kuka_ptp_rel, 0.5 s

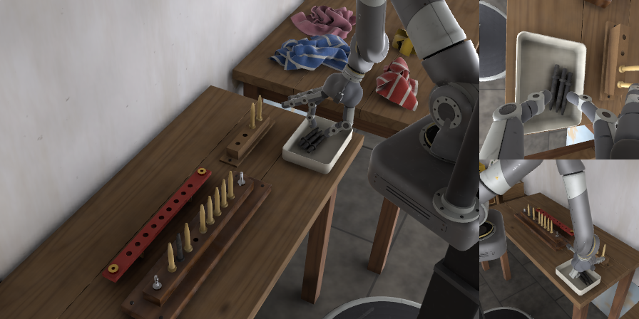R joints 4 47 -23 121 63 48 -127, 505 -77 892, 16 36 -92, 88 37 30, 28, tips 0 -27 176, 30 123 158, 0 25 178, -30 123 159. Torso joints 877. Base. Camera -414 982 1965, 58 -47 -66, -62 -78 1

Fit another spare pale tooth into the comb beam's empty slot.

PTP_REL {A1 -10.29, A2 -11.46, A3 -7.27, A4 -0.10, A5 -15.90, A6 3.89, A7 16.55}
GRIP(28.3)
SET_ring({ring_x 0.0, ring_y 0.3, ring_z -1.0})
